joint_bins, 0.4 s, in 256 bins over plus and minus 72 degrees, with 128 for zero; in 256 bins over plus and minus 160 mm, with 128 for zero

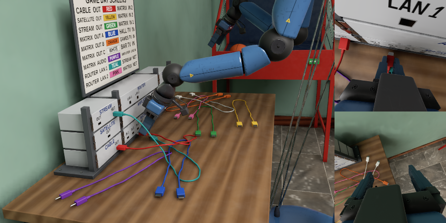R joints 33 0 120 13 -88 -20, 483 -419 253, 57 -10 -82, -17 -99 0, 94. L joints 8 11 71 5 -51 -10, 602 277 42, 51 1 -86, 0 -100 0, 19. Torso joints 804. Base. Camera 168 1279 446, 31 -90 -30, -95 -31 -6

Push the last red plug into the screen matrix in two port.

128 128 128 128 128 128 255 128 133 121 129 130 128 0 128 128 128 128
